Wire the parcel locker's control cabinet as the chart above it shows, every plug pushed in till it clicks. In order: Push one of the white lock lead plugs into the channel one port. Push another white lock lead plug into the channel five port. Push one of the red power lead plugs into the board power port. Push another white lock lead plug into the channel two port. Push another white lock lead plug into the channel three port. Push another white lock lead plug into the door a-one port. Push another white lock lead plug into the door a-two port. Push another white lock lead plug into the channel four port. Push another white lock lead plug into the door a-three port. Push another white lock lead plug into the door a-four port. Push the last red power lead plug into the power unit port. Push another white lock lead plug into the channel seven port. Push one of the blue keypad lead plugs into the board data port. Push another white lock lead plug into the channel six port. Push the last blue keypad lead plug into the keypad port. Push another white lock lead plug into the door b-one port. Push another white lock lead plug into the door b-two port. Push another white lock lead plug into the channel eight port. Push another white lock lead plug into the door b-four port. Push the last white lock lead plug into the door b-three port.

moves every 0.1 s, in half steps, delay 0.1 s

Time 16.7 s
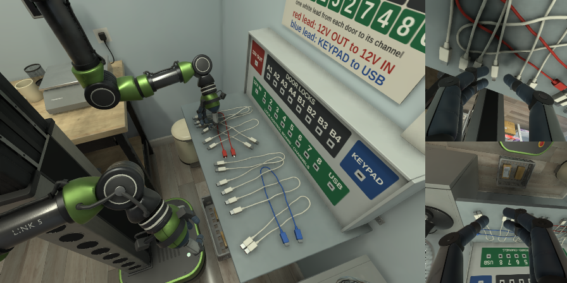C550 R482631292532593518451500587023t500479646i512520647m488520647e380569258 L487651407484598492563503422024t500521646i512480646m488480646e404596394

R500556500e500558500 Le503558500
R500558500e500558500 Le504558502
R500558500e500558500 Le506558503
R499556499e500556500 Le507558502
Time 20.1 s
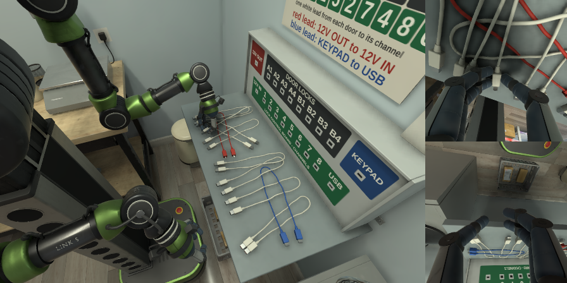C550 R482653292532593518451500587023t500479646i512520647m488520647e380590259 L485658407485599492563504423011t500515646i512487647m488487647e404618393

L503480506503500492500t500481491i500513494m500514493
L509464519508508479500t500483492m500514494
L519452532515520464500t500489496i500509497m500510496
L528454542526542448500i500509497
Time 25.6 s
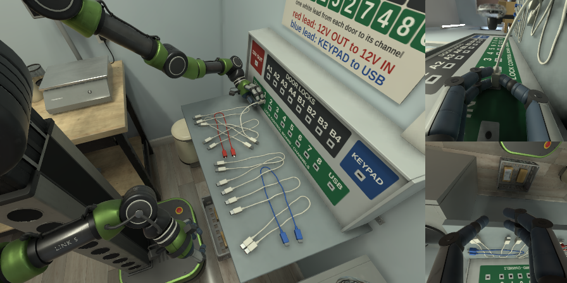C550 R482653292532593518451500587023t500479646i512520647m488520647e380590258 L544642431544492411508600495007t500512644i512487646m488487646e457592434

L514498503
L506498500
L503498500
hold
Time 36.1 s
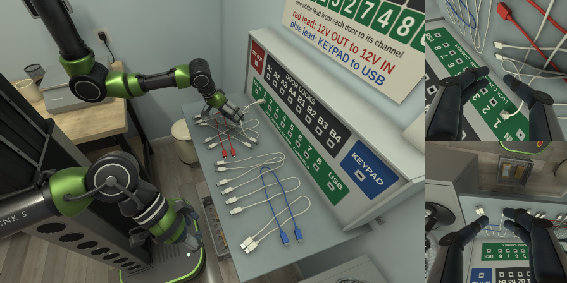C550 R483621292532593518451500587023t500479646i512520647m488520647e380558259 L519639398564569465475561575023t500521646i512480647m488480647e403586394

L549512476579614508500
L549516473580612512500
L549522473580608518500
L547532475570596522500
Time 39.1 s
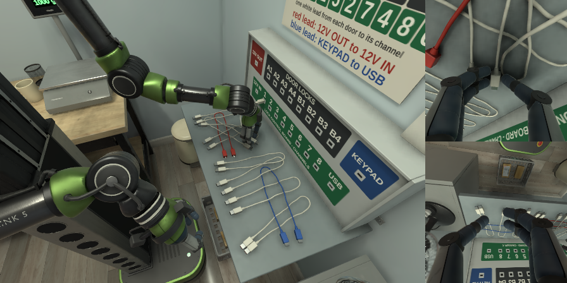C550 R483621292532593518451500587023t500479646i512520647m488520647e380558259 L533658391511599487564503577017t500517645i512483646m488482647e432582392

hold
Lt500504501
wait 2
L500500500t500505502i500498501
L500496500
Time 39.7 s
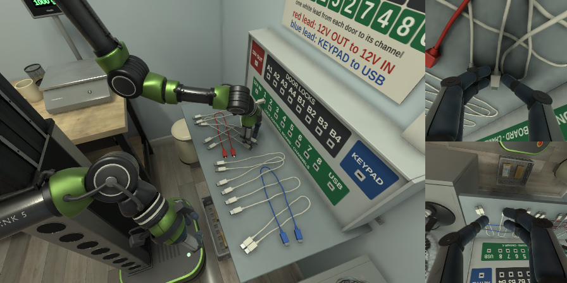C550 R483621292532593518451500587023t500479646i512520647m488520647e380558259 L533658391511599487564503577018t500518645i512483646m488482647e432582392

Lt500505502i500497501
L501498499i500499500
L500502500
L500506500t500503501i500501500
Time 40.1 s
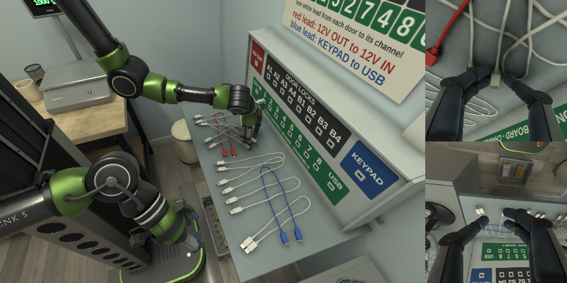C550 R483621292532593518451500587023t500479646i512520647m488520647e380558259 L533658391511599487564503577021t500520646i512481647m488482647e432582392

Li500501500
hold
hold
hold
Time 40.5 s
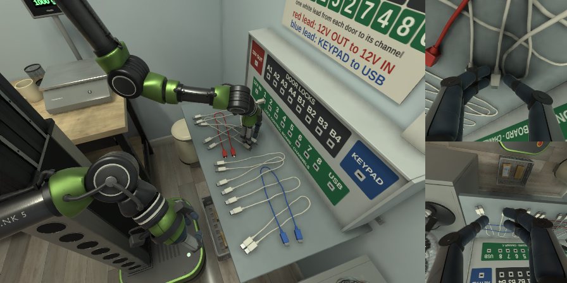C550 R482621292532593518451500587023t500479646i512520647m488520647e380558259 L533658391511599487564503577021t500520646i512482647m488482647e432582392

Lt500495500i500506500m500506500
L499506499t500494500
Li500506500
Lt500499499i500507499m500506499
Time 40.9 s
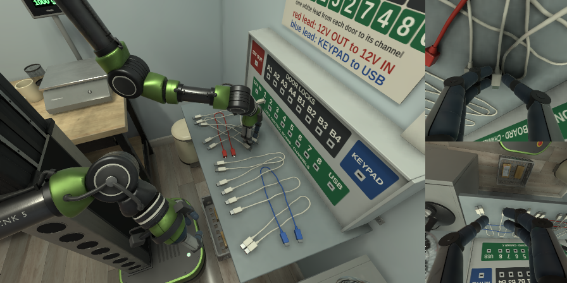C550 R483621292532593518451500587023t500479646i512520647m488520647e380558259 L533658391512599488564502577014t500517646i512486647m488486647e432582392

Lt500496499i500504499m500503499
Lt500489496i500509497m500508497
Lt500482493i500512494m500512495
Lt500480491i500514493m500513494
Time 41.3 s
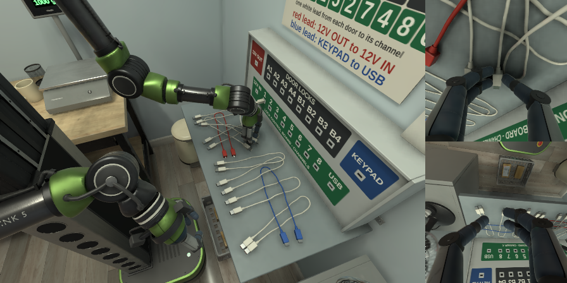C550 R483621292532593518451500587023t500479646i512520647m488520647e380558259 L533658391511599488564502577012t500517646i512488647m488488647e432582392

Li500514494
Lt500482492
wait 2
L496496501499500499500
L494484500499500496500
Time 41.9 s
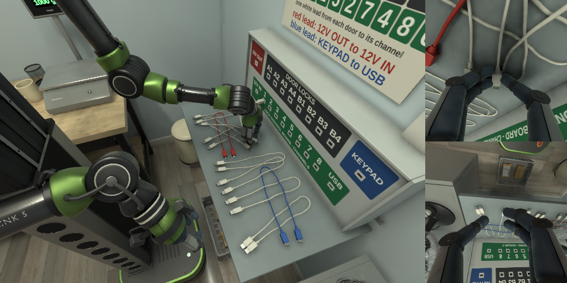C550 R483621292532593518451500587023t500479646i512520647m488520647e380558259 L533658391511599487564503577010t500515645i512488647m488488646e432582392

L496464504497494491500
L498440510495480486500
L502428517489458486500
L508426526485430487500
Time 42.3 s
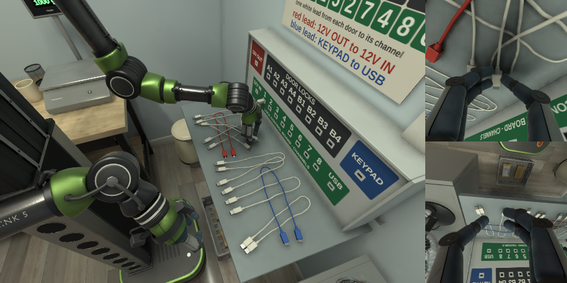C550 R483621292532593518451500587023t500479646i512520647m488520647e380558259 L533652391517598486560501580010t500515645i512488647m488488646e428583392

L519434532482410490500
L529446536485396495500
L543458540490398498500
L555468541497408506500
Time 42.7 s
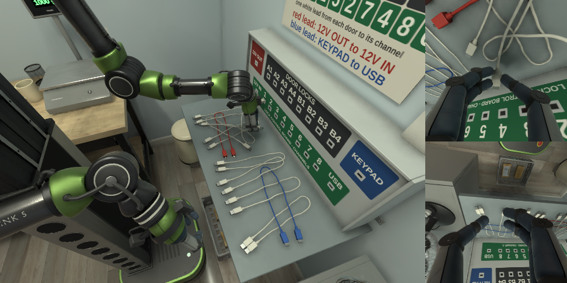C550 R483621292532593518451500587023t500479646i512520647m488520647e380558259 L536643395527595487524506597010t500515645i512488647m488488646e431582392

L560480537501430510500
L554488529502456511500
L538494520501476510500
hold
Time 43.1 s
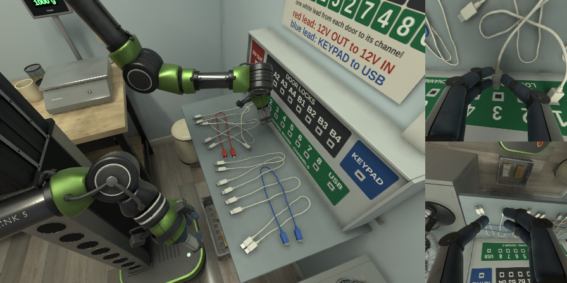C550 R483621292532593518451500587023t500479646i512520647m488520647e380558259 L545640401527596498482508598010t500515645i512488647m488488646e447576391

L507496504
hold
hold
hold
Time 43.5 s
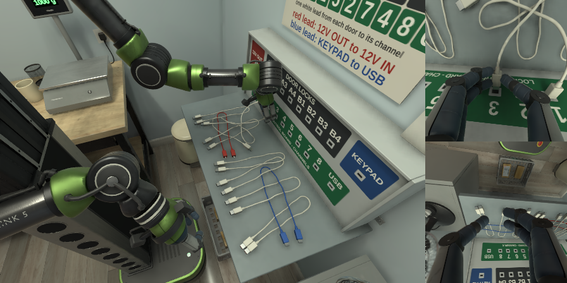C550 R483621292532593518451500587023t500479646i512520647m488520647e380558258 L547639403525597499477507597010t500515645i512488647m488488646e452574391

hold
hold
hold
hold
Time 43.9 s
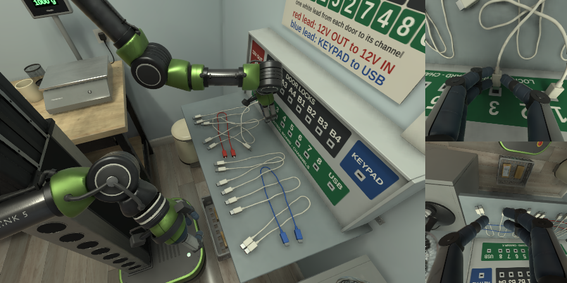C550 R483621292532593518451500587023t500479646i512520647m488520647e380558259 L547639402525597499477507597010t500515645i512488647m488488646e452574391

L486496497502502496500
L473490492500504492500
L448480483499508482500
L427470475498516477500
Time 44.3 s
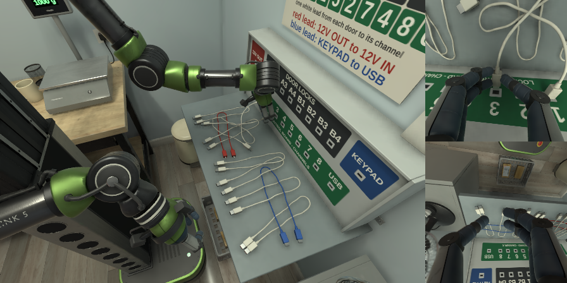C550 R483621292532593518451500587023t500479646i512520647m488520647e380558259 L545639402527596499479507597010t500515645i512487647m488488646e450575391

L416462466499544476500
L419458461504572477500
L439470461510596485500
L463492466520608492500
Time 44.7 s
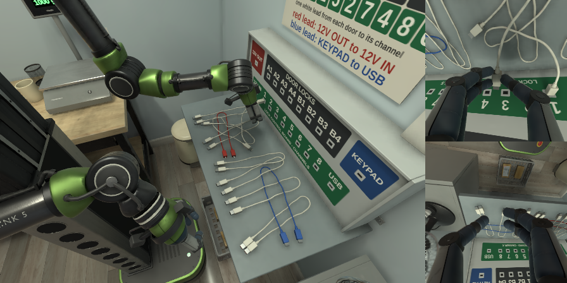C550 R483621292532593518451500587023t500479646i512520647m488520647e380558259 L534633396537592491504508600010t500515645i512487647m488488646e429583392

L488536473527606505500
L505576479528594515500
L512600486522566523500
L512604492513538526500
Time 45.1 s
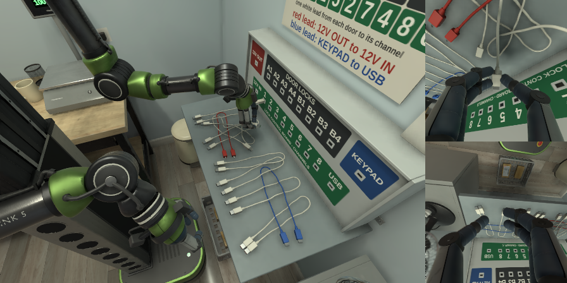C550 R482621292532593518451500587023t500479646i512520647m488520647e380558259 L531639392527595485556498583010t500515645i512487647m488488646e420585393

L506586497506516524500
L501562499504506519500
L499534499
L497516500500500506500
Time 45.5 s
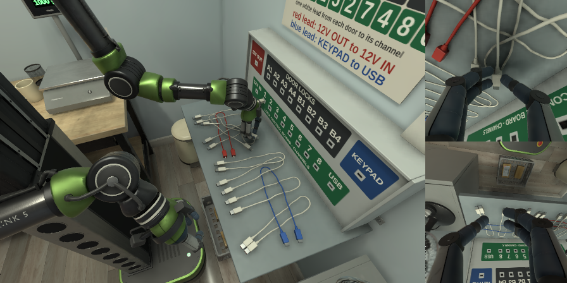C550 R483621292532593518451500587023t500479646i512520647m488520647e380558259 L532653391512598487565502576010t500515645i512487647m488488646e429583392

hold
hold
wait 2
L499502501
L499506501
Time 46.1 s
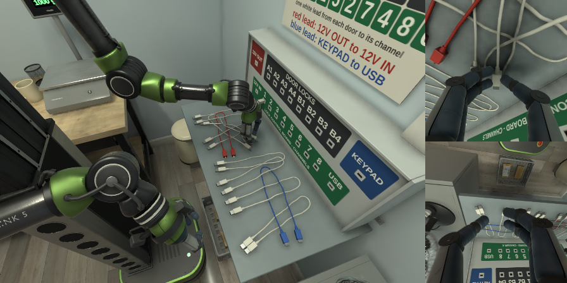C550 R483621292532593518451500587023t500479646i512520647m488520647e380558259 L532654391511598486565503576010t500515645i512487647m488488646e430583392

L497512500
L499514499
L499514499500498500500
L500514500
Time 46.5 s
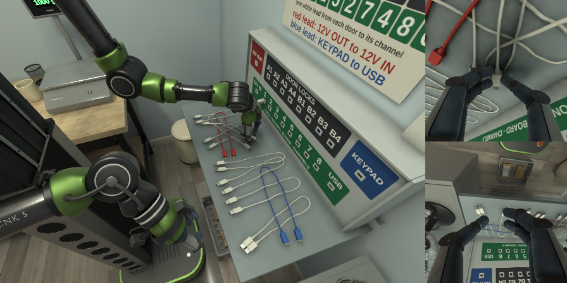C550 R483621292532593518451500587023t500479646i512520647m488520647e380558259 L532656391511598486565503576010t500515645i512487647m488488646e431582392

L499514499
L500512500
hold
L499498501
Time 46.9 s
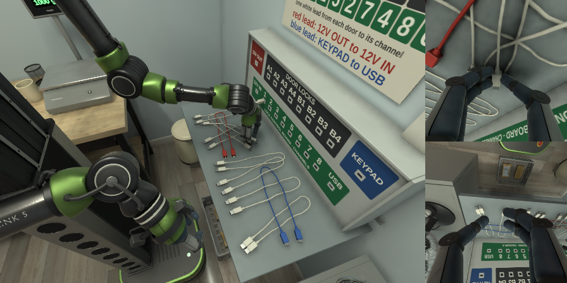C550 R483621292532593518451500587023t500479646i512520647m488520647e380558259 L532657391511598486564503577010t500515645i512487647m488488646e431582392

hold
hold
hold
hold
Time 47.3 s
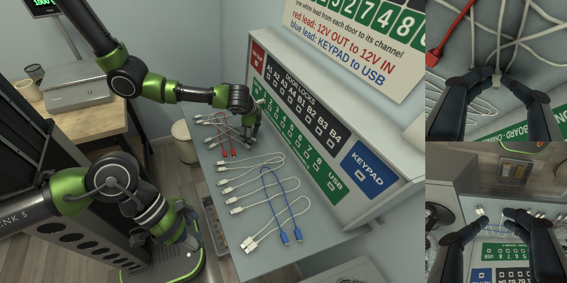C550 R483621292532593518451500587023t500479646i512520647m488520647e380558259 L532657391511598486564503577010t500515644i512487647m488488646e431582392

L497500500
Lt500485494i500513494m500512495
Lt500493498i500506498m500506498
L499498501t500501500i500499500m500499500
L499496501t500502500i500498500m500498500
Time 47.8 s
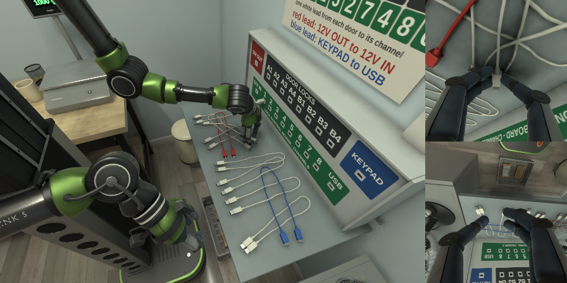C550 R483621292532593518451500587023t500479646i512520647m488520647e380558259 L532657391511598487564503577012t500516645i512487647m488487646e431582392

Lt500503500i500497500m500497500
L500492500t500503500i500496500m500496500
L499486499t500503500
L499478499t500502500i500496500m500496500
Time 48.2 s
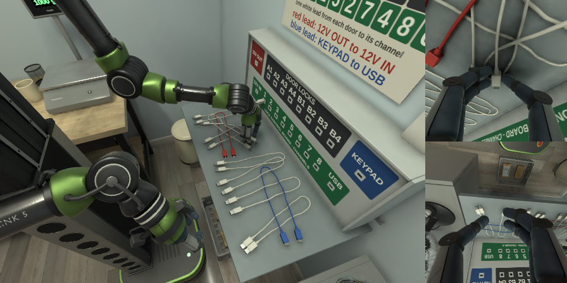C550 R483621292532593518451500587023t500479646i512520647m488520647e380558259 L532656391511598487564503577019t500519645i512483647m488483647e431582392

L497470500
L497470500m500498500
L499474501
hold
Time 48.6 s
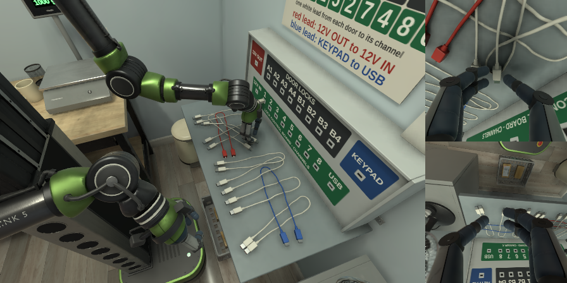C550 R483621292532593518451500587023t500479646i512520647m488520647e380558259 L532653391511598487564503577022t500520645i512480647m488481647e430583392

Lt500501500
hold
hold
L500498500503492503500i500502499m500501500
L500502500505484506500t500496499i500504498m500503499
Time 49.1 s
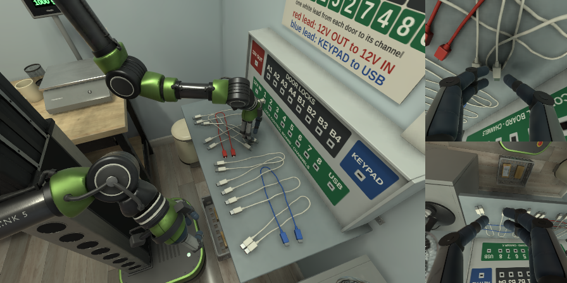C550 R483621292532593518451500587023t500479646i512520647m488520647e380558259 L532651391511598487564503577023t500521645i512480647m488481647e430583392

L500516497507482507500t500499500i500502499m500501500
L499530499t500496499i500503499m500503499
L499534499t500501501i500498501m500499501
L497528503501496501500
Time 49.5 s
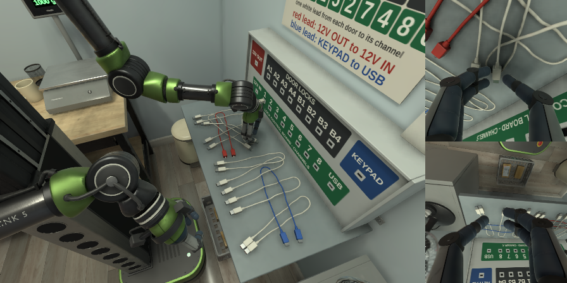C550 R483621292532593518451500587023t500479646i512520647m488520647e380558259 L533653390509599490558503581019t500519645i512483646m488482646e433582391

L499516501i500498501
L499508501m500499500
hold
hold
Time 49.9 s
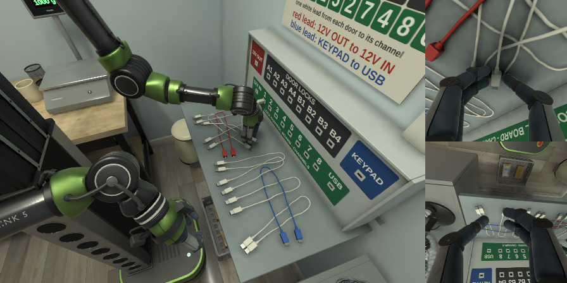C550 R483621292532593518451500587023t500479646i512520647m488520647e380558259 L533657391508599491556503582021t500520645i512481647m488481647e434581391

hold
hold
Lt500495500i500505500m500505500
hold
